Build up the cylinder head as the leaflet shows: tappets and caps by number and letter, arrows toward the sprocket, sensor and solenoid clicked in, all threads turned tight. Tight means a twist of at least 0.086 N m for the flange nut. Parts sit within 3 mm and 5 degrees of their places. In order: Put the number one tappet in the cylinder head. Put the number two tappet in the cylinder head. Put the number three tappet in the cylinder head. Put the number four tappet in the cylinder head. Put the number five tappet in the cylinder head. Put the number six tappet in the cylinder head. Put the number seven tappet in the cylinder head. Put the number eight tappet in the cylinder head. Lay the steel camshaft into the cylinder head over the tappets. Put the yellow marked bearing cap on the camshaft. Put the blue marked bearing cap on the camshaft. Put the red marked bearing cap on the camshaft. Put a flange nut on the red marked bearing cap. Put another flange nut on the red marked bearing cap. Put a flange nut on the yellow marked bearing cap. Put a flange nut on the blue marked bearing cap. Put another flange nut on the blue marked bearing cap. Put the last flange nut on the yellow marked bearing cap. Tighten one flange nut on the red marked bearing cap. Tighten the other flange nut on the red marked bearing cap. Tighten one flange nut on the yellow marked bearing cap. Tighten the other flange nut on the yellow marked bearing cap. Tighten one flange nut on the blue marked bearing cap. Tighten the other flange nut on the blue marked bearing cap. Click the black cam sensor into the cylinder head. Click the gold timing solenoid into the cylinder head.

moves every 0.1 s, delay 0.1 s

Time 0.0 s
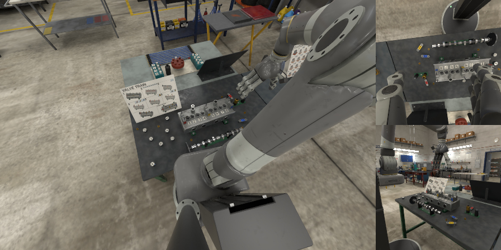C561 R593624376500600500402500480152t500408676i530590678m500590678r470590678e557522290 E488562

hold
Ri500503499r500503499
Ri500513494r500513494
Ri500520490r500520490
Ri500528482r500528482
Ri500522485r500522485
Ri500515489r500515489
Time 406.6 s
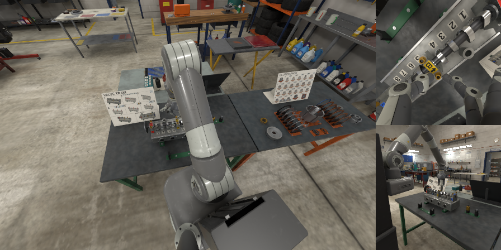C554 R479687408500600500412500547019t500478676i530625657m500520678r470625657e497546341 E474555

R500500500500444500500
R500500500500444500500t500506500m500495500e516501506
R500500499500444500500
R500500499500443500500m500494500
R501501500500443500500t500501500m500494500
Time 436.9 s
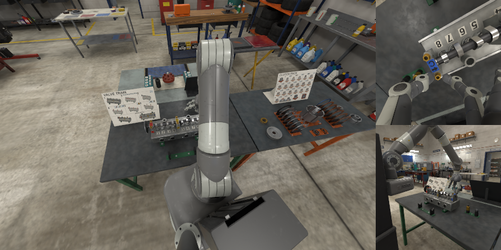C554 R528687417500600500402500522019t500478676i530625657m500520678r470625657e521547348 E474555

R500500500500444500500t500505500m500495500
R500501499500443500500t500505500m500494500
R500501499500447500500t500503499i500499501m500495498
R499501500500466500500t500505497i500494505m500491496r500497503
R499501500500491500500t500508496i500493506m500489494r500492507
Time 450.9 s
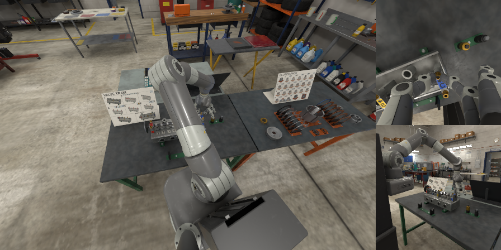C554 R528687417499600501594501467007t500483675i530604673m500513677r470598675e484562349 E474555

R500501499499521500500t500505498i500503498m500492497
R500501500500509500500t500502499i500501499m500497499
Rt500499500i500501500m500501500
Rt500498500m500502500
Rt500496500m500503500
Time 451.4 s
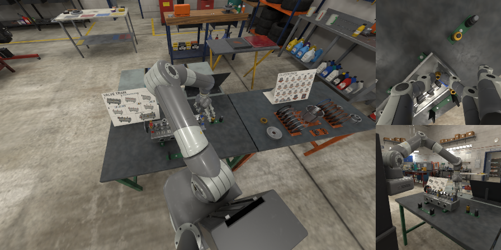C554 R528687417500600500580500440009t500482675i530602674m500515678r470598675e479566349 E474555

Ri500501499m500503500
Rt500497500i500502499m500503500r500503498
Rt500499500i500510494m500503500r500512493
Rt500499500i500514490r500519488
Ri500513490r500519487
Ri500507494
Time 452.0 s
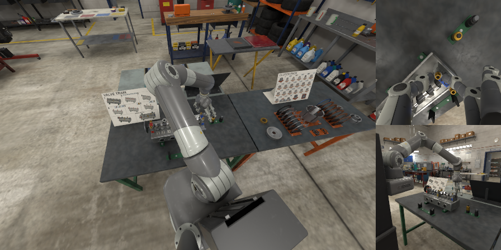C554 R528687417500600500581500441017t500478675i530611668m500519678r470608670e479566349 E474555

Ri500506496r500509493
Ri500505496r500506495
R500499500500497500500t500499500m500501500
R500499500500478500500i500508493r500502498
R500499500500459500500
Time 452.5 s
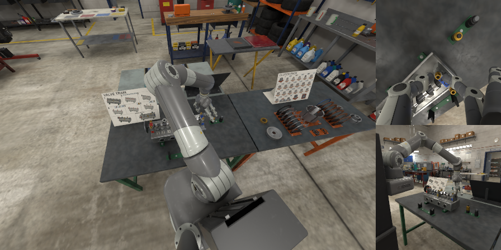C554 R528687417500600500582500442018t500478675i530618662m500520678r470624658e480566349 E474555

R501500500500452500500
R501502500500452500500
R500503500500453500500
R499503501501456500500
R500502500501472500500
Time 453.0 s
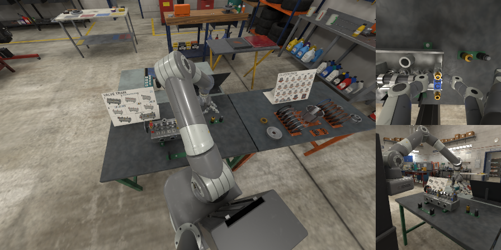C554 R528688417500600500597500525020t500477675i530625657m500520678r470625657e491558349 E474555

R500500499500489500500t500503500m500497500
Rt500504500m500496500
hold
R501500501t500504500m500496500
Rt500504500m500496500
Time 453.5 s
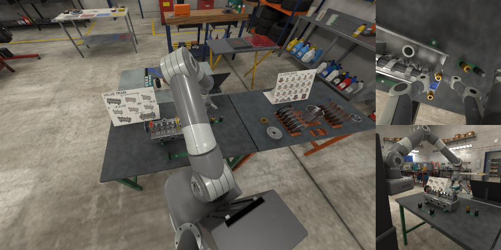C554 R528688417500600500586500550014t500480675i530625657m500517678r470625657e494556349 E474555

Rt500499500m500496500
Rt500501500m500499500
Rt500508497i500497503m500488495r500497503
Rt500517493i500493506m500476488r500493506
Rt500523489i500493506m500468482
R500500499500502500500i500492506m500469483r500492506
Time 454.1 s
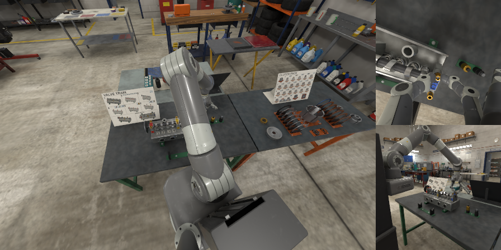C554 R528689417500600500587500550008t500482675i530622659m500513677r470622659e494556349 E474555

R500500499500514500500i500492506r500492506
R500499499500526500500i500492506r500492506
R500499499500531500500i500492505r500492505
R500500500500532500500i500492505r500492505e482511501
R500499499500532500500i500492505r500492505
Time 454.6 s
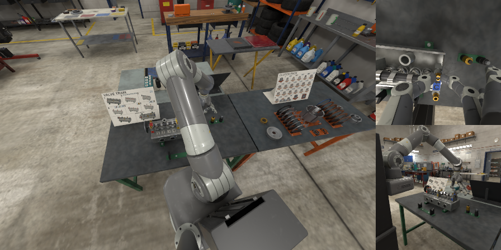C554 R528689417500600500598500519007t500483675i530610668m500513677r470610668e490558349 E474555

R500499499500530500500i500492505r500492505
R500500500500521500500r500493504
R500500499500509500500
R500500498499503500500
hold
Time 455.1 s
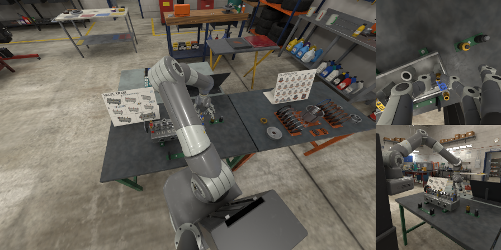C554 R528689418500600501597500475007t500483675i530600674m500514677r470600675e484563349 E474555

Rt500521490r500498501
R500500498500500501500
hold
hold
Rt500516493m500476488
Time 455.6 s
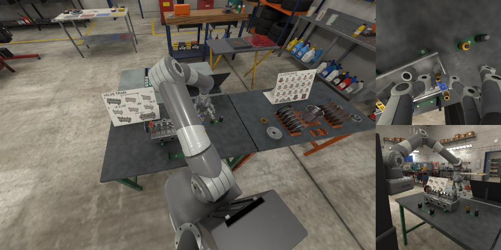C554 R528689418500600501597500474007t500483675i530600675m500514677r470598675e484563350 E474555

Rt500506498m500491497
Rt500499500m500501500
R500500498t500498500m500502500
Rt500497500m500503500
Rt500497500m500503500
hold
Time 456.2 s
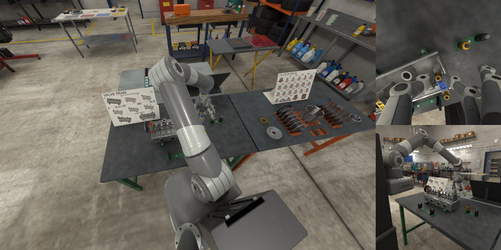C554 R528689417500600500597500474014t500480676i530600675m500517678r470598676e484563350 E474555

Ri500503498m500502500r500504498
Ri500513492m500502500r500515491
Rt500499500i500515491m500502500r500520487
Ri500515490r500519487
Ri500511491m500501500r500514490
Rt500499500i500508493r500508493
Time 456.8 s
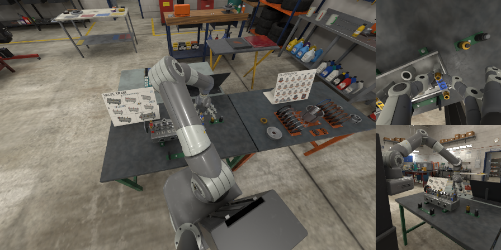C554 R528689417500600500597500474019t500478676i530614666m500520678r470615664e484563350 E474555

R500498500i500507494r500504496
R500492500500499500500i500505495m500501500r500503497
R500486499500496500500t500501500i500503497m500499500r500504496
R500486498500488500500t500501500m500500501
R501490497500479500500r500505496
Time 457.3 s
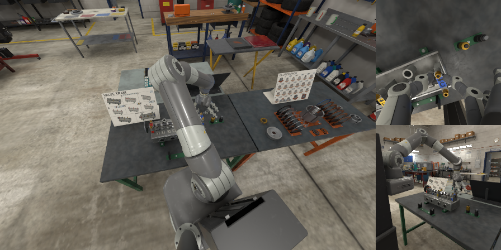C554 R528686417500600500597500477020t500477676i530623658m500521678r470620661e484561348 E474555

R501494497500467500500
R502496495500457500500i500501500
R501496494500451500500t500499500
R501496494500448500500
R501496494500447500500
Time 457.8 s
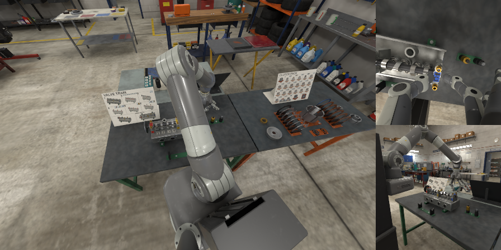C554 R529682415500600500590500544020t500478676i530626656m500521679r470623659e494552345 E474555

R501496494500447500500
R501495494500446500500
R501495494500446499500e519490494
R501496493500447499500e517492494
R501497493499447500500
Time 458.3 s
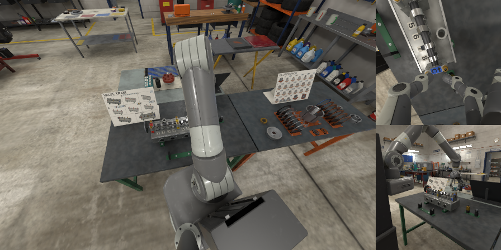C554 R529680412500600501507499600020t500477676i530625657m500521679r470623658e506544342 E474555

R502496494499446500500
R502496494500446500500
R501496494500447500500
R501496493500447500500
R501496494500446500500
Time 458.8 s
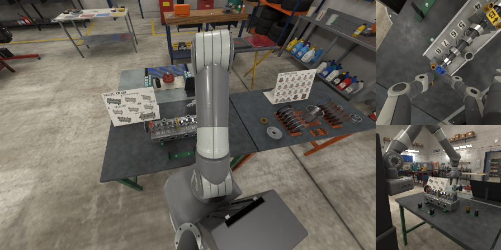C554 R530677408500600500417500556020t500477676i530625657m500520679r470623658e518539338 E474555

R501497494500447500500
R501497495500449500500
R501497495500452500500
R501498495500458500500e509498496
R501501496500465500500
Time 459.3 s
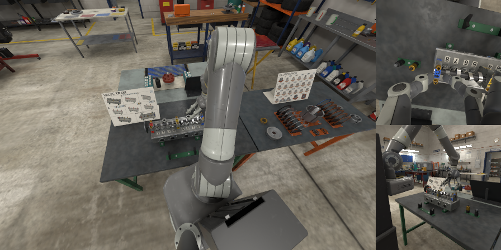C554 R531676405500600501409500460020t500477676i530625657m500520679r470623658e528537334 E474555

R500511497500475500500
R500521498499485500500
R500521499499493500500
R499514500500498500500
R500507499
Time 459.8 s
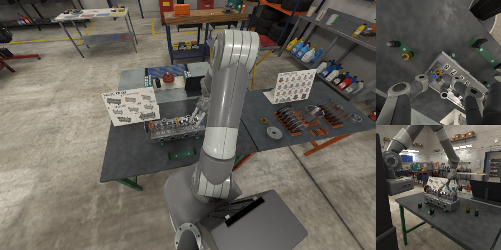C554 R531682403500600499434499425020t500477676i530625657m500520679r470623658e531539337 E474555

R500502500
hold
hold
hold
R500503500500498500500
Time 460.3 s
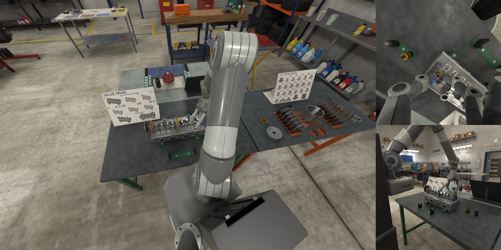C554 R531684403500600500434500425020t500477676i530625657m500520679r470623658e531540339 E474555

R500505500500496500500
R500505500500496500500
R501504500501496500500t500504500m500495499
Rm500494499
R500501500t500504500
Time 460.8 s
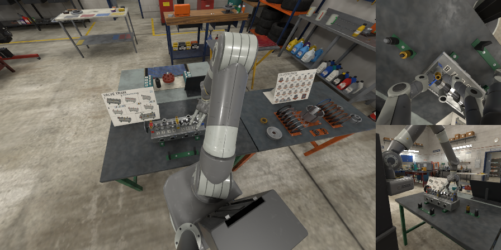C554 R531686403500600500438500421019t500477676i530625657m500520678r470623658e532541340 E474555

Rt500504500m500495500
Rt500504500m500501500
Rt500501500m500499500
Rt500502499i500498501m500495498r500500499
Rt500505498i500495505m500489496r500496503
Rt500506497i500493506m500488495r500492506
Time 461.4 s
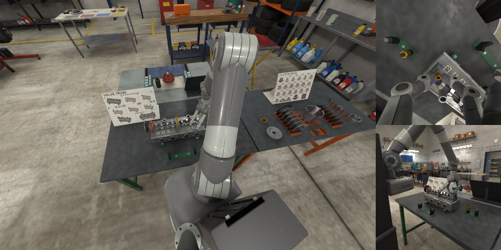C554 R531687404500600501439500421011t500482676i530624657m500516678r470623659e532541340 E474555

Ri500492506r500493506
R500500500500504500500t500507498i500492506m500489496r500495504
R500499500500525500500t500507498i500492506r500497502
R500499500500547500500i500492505
R500500500499556500500i500492505
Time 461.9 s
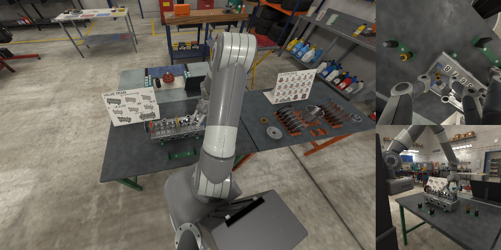C554 R531687403500600501426500432008t500482675i530613666m500514678r470611668e531541340 E474555

R500500500499558500500i500492505r500498501
R500500500500558500500i500492505r500497502
R500499500500558500500i500492505r500496502
R500499500500558500500e475502501
R500500500500557500500
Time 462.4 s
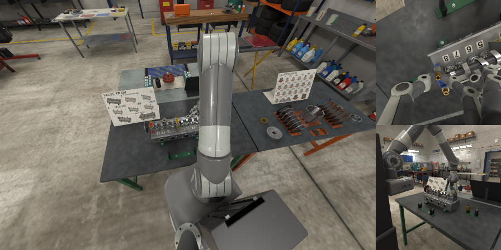C554 R531687404500600500407500536008t500482676i530601674m500514678r470606671e520542341 E474555

R500500500500557500500i500499500r500496502
R500500500500558500500r500495502
R500499500500558500500
R500499500500557500500i500498500r500495502
R501500500500557500500i500497501r500495502e473510502
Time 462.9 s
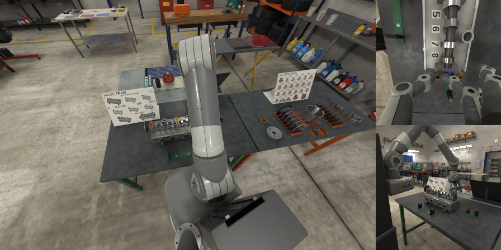C554 R531687404500600500493500600008t500482676i530598675m500514678r470600674e507544342 E474555

R501500500500557500500
R500499500500558500500
R500499499500558500500
R500500499500557500500
R500500499500557500500
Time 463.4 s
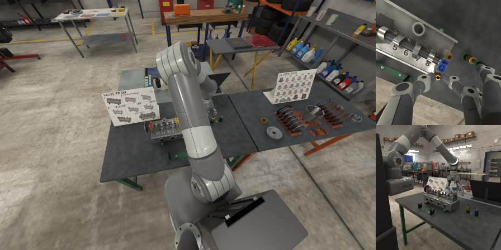C554 R531686404500600500587500550008t500482676i530595676m500514678r470595676e492550342 E474555

R500500500500558500500e470520502
R500499500500558500500
R500499500500557500500
R500500499500557500500
R500500499500558500500
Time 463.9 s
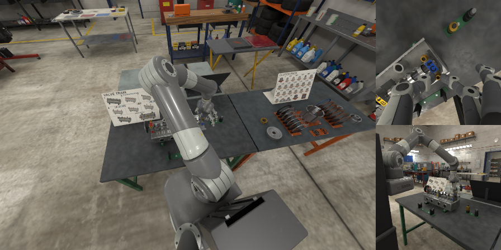C554 R531686403500600500583500444008t500482676i530595676m500514678r470595676e477561343 E474555

R500500499500554500500t500505498m500491497
R500499500500535500500t500502499m500497499
R500499500500515500500t500499500m500501500
R501500500500504500500t500498500m500502500
Rt500496500m500503500
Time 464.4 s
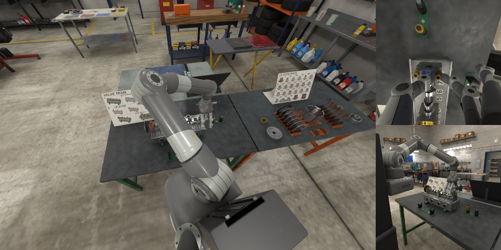C554 R531686403500600500519500402010t500482676i530595676m500515678r470595676e467571344 E474555

R500500500t500496500m500503500
R500500500500500500500t500497500i500502499m500504500r500502499
R500500499500496500500t500499500i500515492r500514492
R500499499500476500500i500520489r500520489e507490499
R501499500500454500500i500520488r500518489
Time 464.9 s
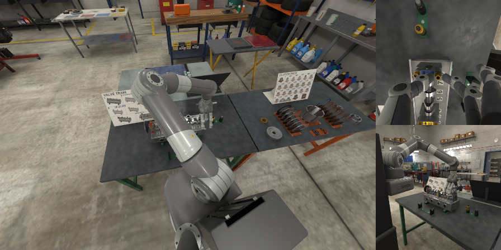C554 R531687403500600500520500402019t500478676i530599674m500519678r470598674e467571344 E474555

R501499500500444500500i500515489r500513491
R500499501500443500500i500510492r500511491
R500499501500443500500i500507494r500508494
R500499500500444500500r500506496
R500499500500444500500r500503498
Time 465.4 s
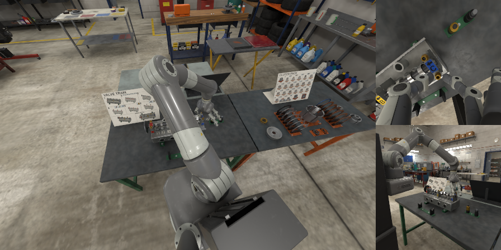C554 R531686404500600500594500465019t500478676i530623658m500520678r470622659e480558343 E474555

R500500500500444500500
R500500501500444500500i500501499
R500500500500444500500
R499499500500444500500e523489498
R499499500500444500500
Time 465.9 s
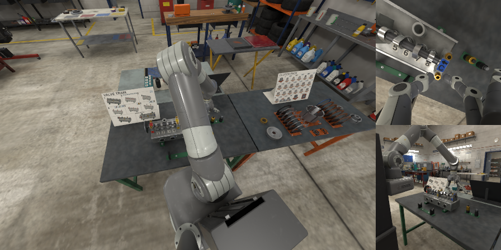C554 R531686404500600500574500568019t500478676i530624658m500520678r470625657e496548342 E474555

R499500500500443500500
R500500500500443500500i500502498
R500500500500444500500
R500500499500444500500
R500500499500444500500
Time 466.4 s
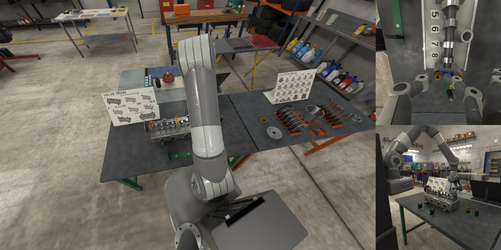C554 R531686404500600500472500596019t500478676i530623659m500520678r470625657e509543341 E474555

R500500500500444500500e519497499
R500500500500444500500
R500500500500444500500
R500500499500444500500
R500500499500444500500t500505500i500502498m500495500
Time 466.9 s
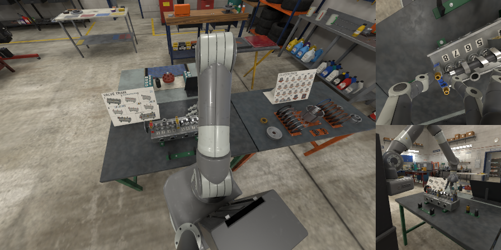C554 R531686404500600500402500519019t500478676i530623659m500520678r470625657e521541341 E474555

R500500500500444500500m500494500
R500501500500448500500t500505500m500494500
R500501500500467500500t500500499m500494500
R500501500500491500500t500502499m500497498
R499500500500522500500t500504498i500501499m500493496r500498501e489500501
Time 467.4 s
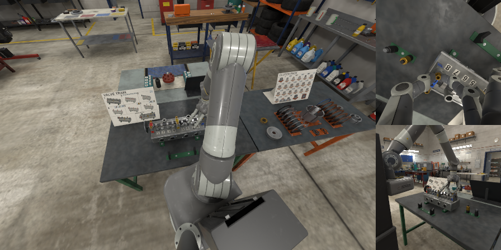C554 R531687404500600500427500431011t500481676i530622659m500515679r470625657e531541340 E474555

R500500500500546500500t500508498i500497503m500489495r500494505
R500500500500556500500t500508497i500493506m500488495r500493506
R500500500500557500500i500491507m500489496r500492506
R500499500500557500500i500491507r500492506
R500499501500557500500i500493505r500492506e477502502
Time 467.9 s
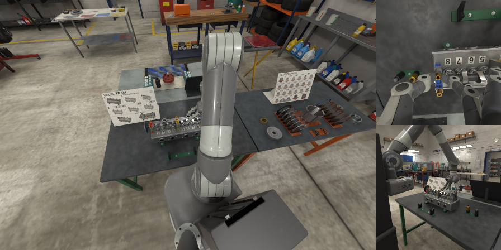C554 R531687404500600500400500503008t500482675i530616664m500514678r470618663e523541341 E474555

R500500501500556500500r500492505
R500500500500556500500i500497502r500492505
R501499500500557500500i500497502r500492505
R501500500500557500500r500492505
R500500500500556500500r500492504e474507501
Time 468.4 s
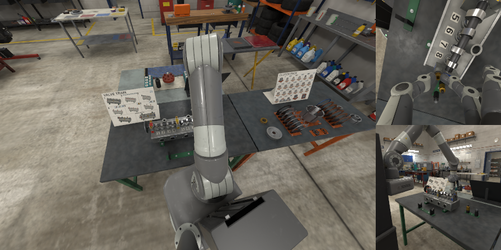C554 R531687404500600500458500591008t500482675i530608670m500514678r470606671e511543342 E474555

R501499500500556500500
R501500500500556500500
R501500500500556500500r500496501
R500499500500556500500
R500500499500556500500
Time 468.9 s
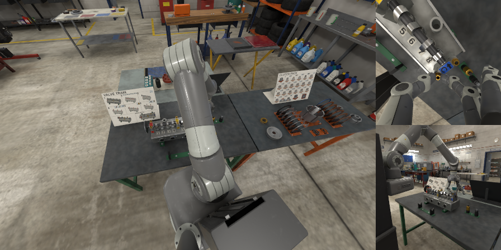C554 R531687404500600500562500579008t500482675i530607671m500514678r470597675e497548343 E474555

R500500499500557500500e470516501
R500499499500557500500
R500500499500556500500
R500500499500556500500
R500499499500556500500
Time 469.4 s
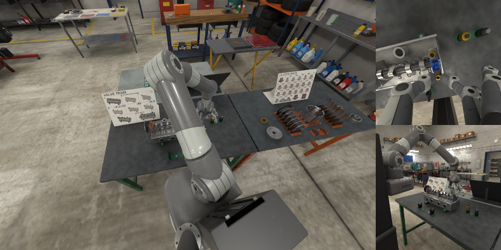C554 R531687403500600500598501481008t500482675i530607671m500514678r470594676e482556343 E474555

R500500500500556500500
R500500500500556500500
R500499500500553500500t500505498m500492497
R500499500500534500500t500502499m500497499e484519501
R500500500500513500500t500499500m500501500
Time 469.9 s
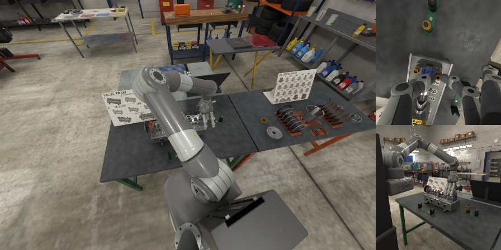C554 R531687403500600501529501404009t500482675i530607671m500514678r470594676e468569344 E474555

R500500500500503500500t500498500m500502500
Rt500496500m500503500
hold
Ri500502499m500503500r500504498
R500500500500496500500t500499500i500510493r500515493
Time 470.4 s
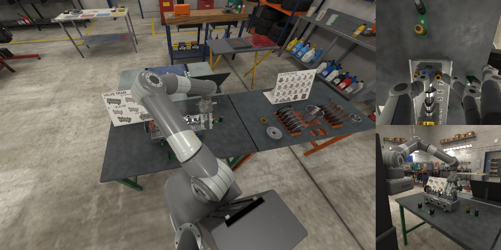C554 R531687403500600501518501402015t500479675i530607671m500517678r470594676e466572344 E474555

R501499500500475500500i500509494r500522488
R501499500500453500500r500519488
R501499500500445500500i500506495m500501500r500515489
R500499500500443500500i500507494r500510492
R500499500500443500500i500508493r500507494
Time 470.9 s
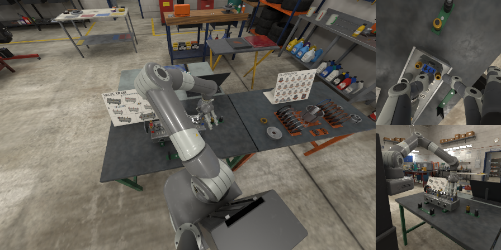C554 R531687403500600500570500429018t500478675i530616664m500519678r470617663e474564344 E474555

R500499500500443500500r500504497
R500499500500443500500i500504497
R500499501500443500500
R500500501500443500500
R500500500500444500500e523488498
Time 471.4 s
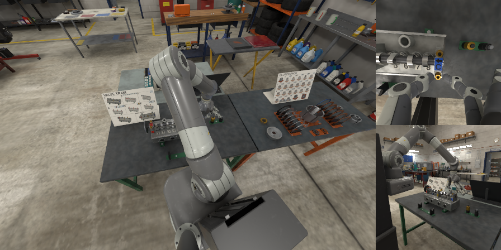C554 R531687404500600500595500532019t500478675i530625657m500520678r470625657e490551343 E474555

R500500500500444500500i500501499
R499500499500443500500i500502498
R500499500500443500500
R500499500500444500500
R499500500500444500500
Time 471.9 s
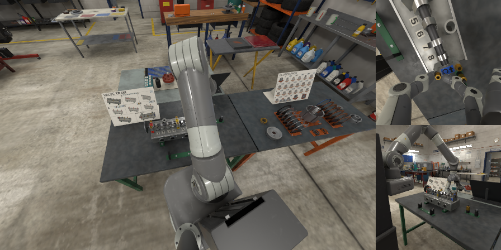C554 R531686404500600500514500599019t500478675i530623659m500520678r470625657e504545342 E474555

R499500500500443500500
R500500500500443500500
R501500499500444500500
R500500499500444500500e518497499
R500500500500443500500t500503500i500502498m500495499
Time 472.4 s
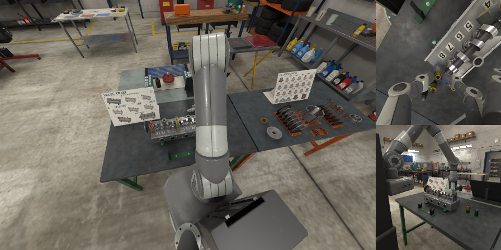C554 R531686404500600500418500557019t500478675i530623659m500520678r470625657e517542341 E474555

R499500500500443500500t500504500m500494499
R500500499500444500500m500494500
R501500499500444500500t500501500m500495500
R500501500500447500500m500498499
R500501500500466500500t500503499i500501499m500494497r500498501
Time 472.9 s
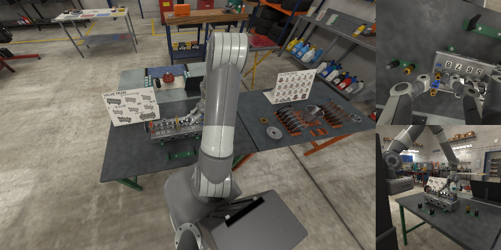C554 R531687403500600500412500452012t500481676i530622659m500516679r470625657e528541340 E474555

R500501500500491500500t500506498i500497503m500491496r500494505
R500500500500522500500t500507498i500493506m500490496r500492506
R500500500500547500500t500507498i500491507m500489496r500492506e481500501
R500500501500556500500i500491507r500492506
R500500501500557500500i500493505r500492505
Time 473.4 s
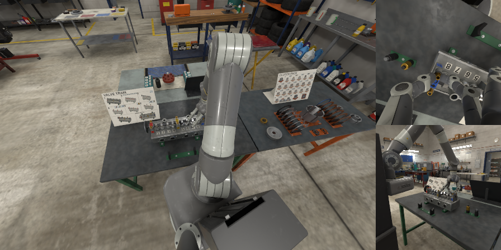C554 R531687403500600500410500457008t500482675i530616664m500514677r470617663e528541341 E474555

R500500500500557500500i500495503r500492505
R500500500500557500500r500492505
R500500500500557500500i500497502r500492505e476503502
R501500500500557500500i500494503r500492505
R501500500500557500500r500492504
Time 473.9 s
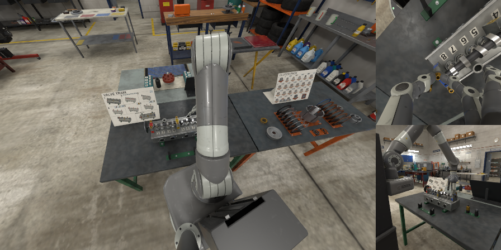C554 R531687404500600500421500562008t500482675i530608670m500514678r470605671e516542341 E474555

R501500500500557500500i500496502r500492504
R500500500500557500500i500495502r500494503
R501500500500556500500
R501500500500556500500i500495502e473510502
R501500500500557500500i500495502
